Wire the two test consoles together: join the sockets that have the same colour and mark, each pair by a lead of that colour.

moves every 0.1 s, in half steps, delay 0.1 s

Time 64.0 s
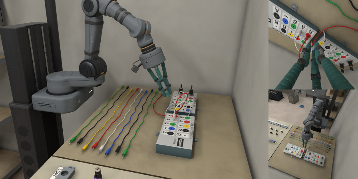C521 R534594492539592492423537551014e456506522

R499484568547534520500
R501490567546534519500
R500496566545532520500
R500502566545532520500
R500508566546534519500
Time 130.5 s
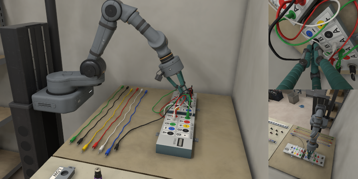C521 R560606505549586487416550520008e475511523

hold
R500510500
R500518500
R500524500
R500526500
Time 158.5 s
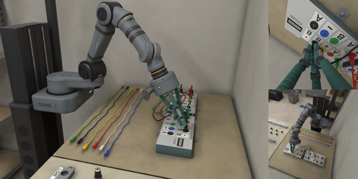C521 R546609452546586478424551541010e473513499

hold
hold
hold
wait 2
R499502498
hold
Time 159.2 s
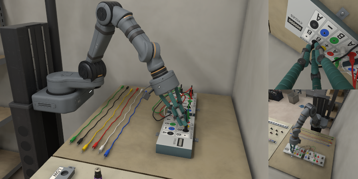C521 R546609453546586478424551540014e473513499

R500502500
hold
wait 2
R495488503
R487472506499500503500
R473450509499496505500
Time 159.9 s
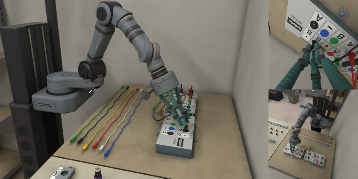C521 R546608453546586478424551541014e473512500

R461436509496492509500
R449444500490482522500
R439462492484472535500
R440474485481466542500
R440478482482466544500
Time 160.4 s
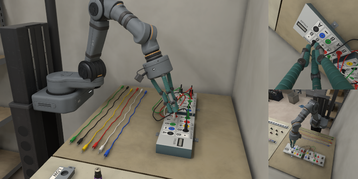C521 R534595454535591477412541526014e465508506

R440482482482466544500
R442488486482466544500
R442492486482466544500
R442496486482466544500
R445502486482464544500
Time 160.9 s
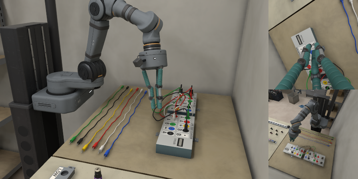C521 R518590450507594467400505491014e465508506

R445506486482464544500e510502520
R445512486482466544500
R444520489482466544500
R444526489482466544500
R446532488481466542500
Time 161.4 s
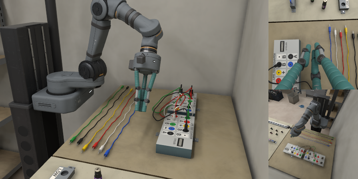C521 R503592446485586451415463463014e466508510

R446538488481466542500
R444546489482466544500
R444554489482466544500
R447558490483466541500
R451558492483468538500
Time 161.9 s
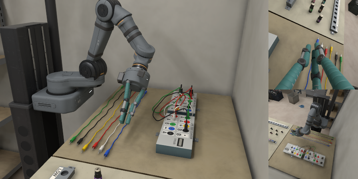C521 R488603442473566430451428450014e472510512

R455554495486470534500e566546479
R469542495490478527500e548544487
R481526500495488515500e525534494
R488512500497494507500e505520501
Re500506500
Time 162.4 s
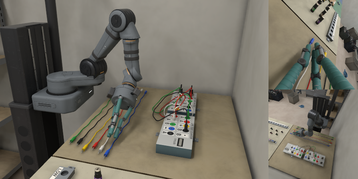C521 R478615441476550417484414452014e486520508

hold
hold
R499506491
R498514480
R497522464e500520472
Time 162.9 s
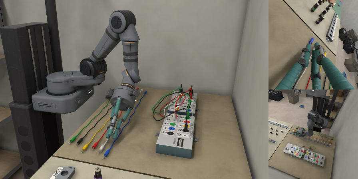C521 R477616440476550417486413452014e486522507

R495528456503502501500e495526468
R495524468e496522474
R497518479e497518483
R496510486
R496504489
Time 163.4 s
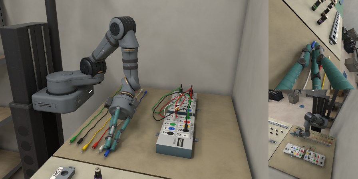C521 R476622431475550417486414452014e486527500

R497506490
R498508492500500500486
R500508493
hold
hold
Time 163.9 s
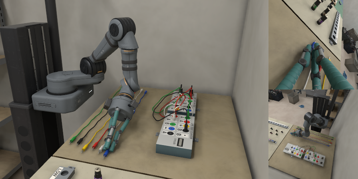C521 R475623430475550417486414452011e486528499

hold
hold
hold
hold
hold
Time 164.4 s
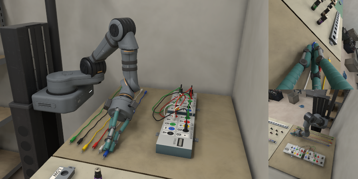C521 R475623430475550417486413452009e486528498

hold
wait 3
R501492497501502495500
R500474496504508488500
R498440497508518479500
R503416501513526471500
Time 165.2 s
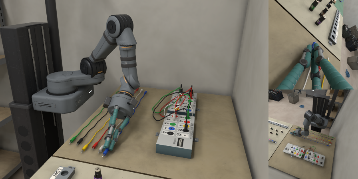C521 R475619429474554420478416451008e483525500

R511412507515532463500
R525420511516534460500
R537430515516534457500
R544442518518534456500
R551454523518534456500
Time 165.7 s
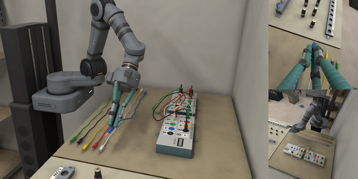C521 R481598432476573436436439453008e465509511

R558464526519536458500
R564472529519536458500
R568478531518534456500
R569480533516534457500
R570480535518536456500
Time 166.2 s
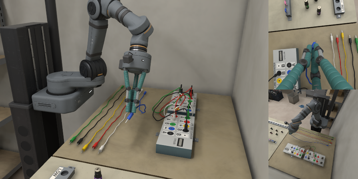C521 R498589439491589456407477473008e462508511

R570482535518536456500
R571482532518534456500
R570482535519534458500
R572482534519534458500
R571486532518534456500
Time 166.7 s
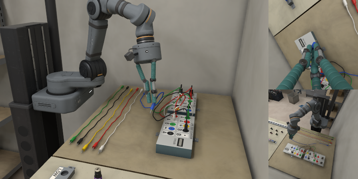C521 R517583448515594470402518505008e462508510

R565492531518534456500
R557506529517532459500e496500524
R547520523513530464500e496502524
R528528516510522473500e493500516
R511528507507514484500
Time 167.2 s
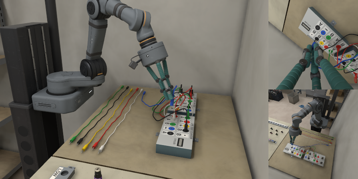C521 R532584455541588475420548537008e461508514

R501518502505506492500
hold
hold
hold
hold
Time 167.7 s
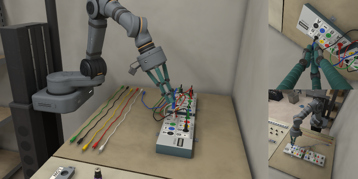C521 R533587456544586475424551541008e461508515

hold
hold
hold
hold
hold
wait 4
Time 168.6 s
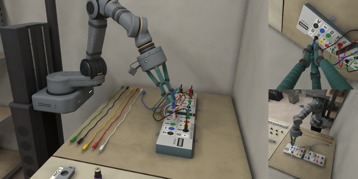C521 R533587456544586475424551541008e461508515

hold
hold
hold
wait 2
R500512500
R499526503
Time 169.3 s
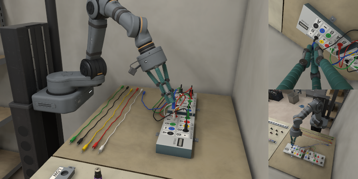C521 R533587456544586475424551541008e461508515

R499544503501500497500
R499556503
R498550501501500497500
R501532502
R500516500
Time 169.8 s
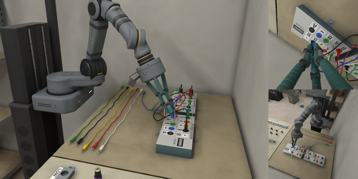C521 R533598456546586476425552542008e463509512

hold
hold
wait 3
R501498502
hold
hold
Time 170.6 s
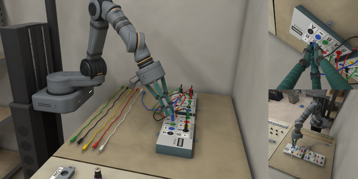C521 R533600456546586476425552542008e463509512

hold
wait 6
R499510498501500502500
R499520498
R499524498501500502500
R498524501
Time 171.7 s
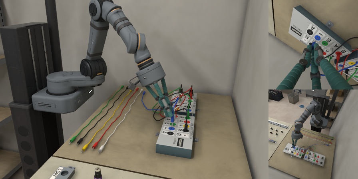C521 R533602456545586476425551542008e464509511

R498518501501500502500
R500514500
hold
hold
hold
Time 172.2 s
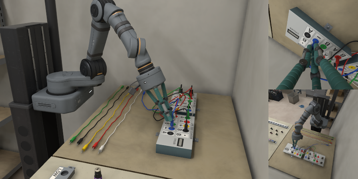C521 R533606456544587477424550542008e466510509

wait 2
R500510500
R500516500
R500524500
R500526500
R500530500
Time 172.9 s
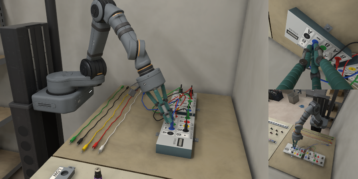C521 R533608456545586476425551542008e466510508

R500532500
R500526500
hold
R500520500
R500512500
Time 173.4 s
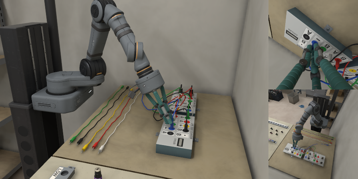C521 R533609456546585475425552541008e467511508

R500504500
R500500500
R500498500
hold
hold
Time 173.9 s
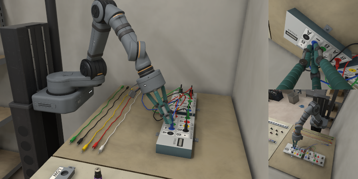C521 R533609456544587477424550542008e467511508

hold
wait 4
R498498501500500500510
R498498501500500500506
hold
hold
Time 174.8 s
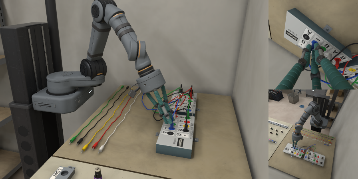C521 R533609456544587477424550542014e467511508

hold
hold
R497488502
R490472506
R479450515503502501500
R472438531508506502500
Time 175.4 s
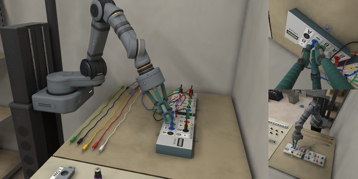C521 R532606457544587477424550542014e465510510

R474444558522514510500
R477460582535522516500
R479472592543528521500
R480476598546530522500
R482480597546528522500
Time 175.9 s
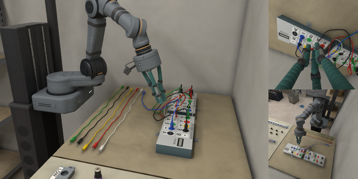C521 R525593474533594492429530563014e459507518

R484482598545528520500
R484488598546528522500
R483496599547528520500
R482506597547528520500
R482514597547528520500
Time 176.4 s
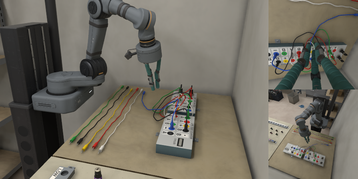C521 R520589500517595525447487584014e462508517

R483522596547528520500
R482530595545528520500
R482542595545528520500e523514495
R481552593545528520500
R483560592545528520500
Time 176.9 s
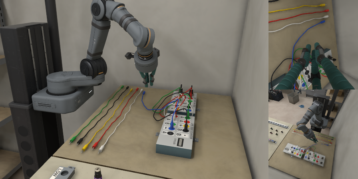C521 R515596526511580559477444580014e466510515

R483564587542528519500
R482562583538526517500
R485554572533522515500
R489540551523516512500
R493524530513510506500
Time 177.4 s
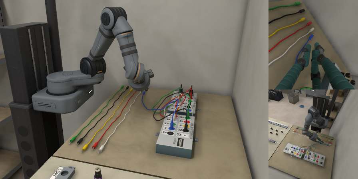C521 R511612549517554582506416554014e478519506

R496510512505504504500
R498504504
hold
hold
R501504509
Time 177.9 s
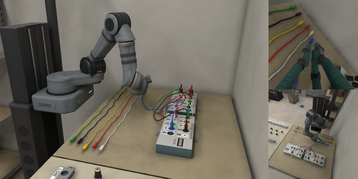C521 R510615553519550585512413548014e481523504

R502512520499498498500
R505522532
R506528541
R503526533
R502518520
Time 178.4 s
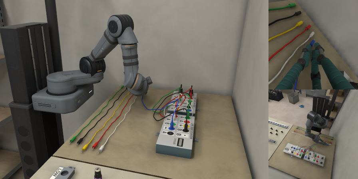C521 R510620560519550585511413549014e484526507

R503510512
R503504512
R502504508
R500506504500498500486
hold
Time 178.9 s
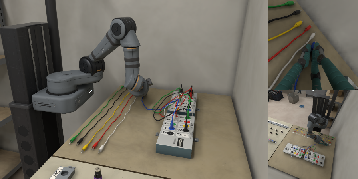C521 R511622564519550585511413549014e486528509

hold
hold
hold
hold
hold
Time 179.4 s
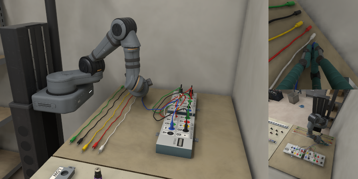C521 R511623564518550585510413549009e487529509

hold
hold
hold
hold
R503502501
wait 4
R501488502495498496500
R501468502489492493500
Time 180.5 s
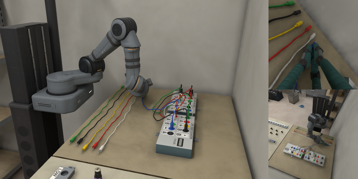C521 R511623564518550585510413549008e487529509

R500438500478484487500
R505414492471476483500
R512406481464470479500
R524412467462468476500
R534426452462466476500
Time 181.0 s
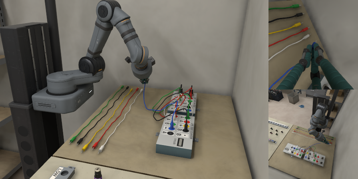C521 R513603561512569571486430570008e470512526

R543442439461466477500
R553456426459468475500
R559468416458468474500
R561474412459468475500
R564478408458468476500
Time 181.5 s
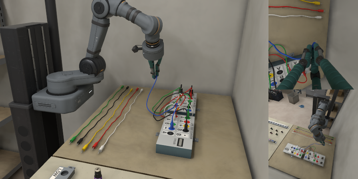C521 R526589542511589544449467580008e464508530

R564478408457468475500
R563478411458466474500e515504498
R564476408458466474500
R564478408457468475500
R563480406456468473500
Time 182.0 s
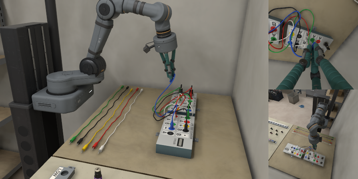C521 R543583518524596512423511563008e469510527

R560484410458468474500
R551500422459468475500
R542518437463472478500
R525528464474480483500
R510530485482488490500
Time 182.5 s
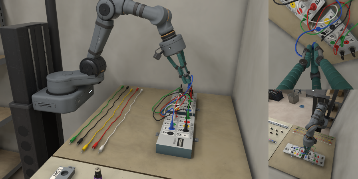C521 R557583497544589489416546530008e470510526

R501520495
hold
R498502501500500500500
hold
hold
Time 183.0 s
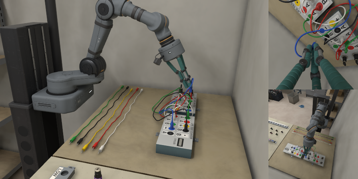C521 R558587496548587485417550524008e469509527

hold
hold
hold
R499502498
hold
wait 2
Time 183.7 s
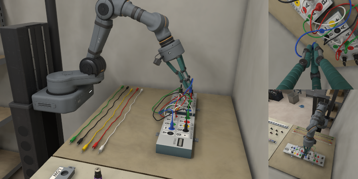C521 R557587496548587485417550524008e468509527

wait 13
R501512502
R501526502499500498500
R501544502498500497500
R499556503
R499550503497500499500
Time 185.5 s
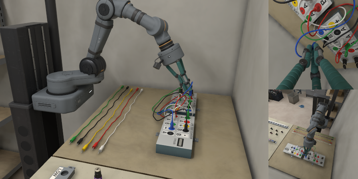C521 R558592496549586485417551524008e469510527

R500532500497500499500
R500514500
hold
R500500500
hold
